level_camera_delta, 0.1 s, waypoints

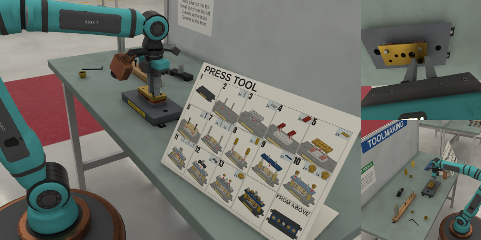R -78 461 1053, 0 100 0, 68 0 -73, 20. Base. Camera 1418, 1 48 88, 100 -3 0

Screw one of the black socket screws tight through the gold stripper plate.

R500498500500431500500 B500500500
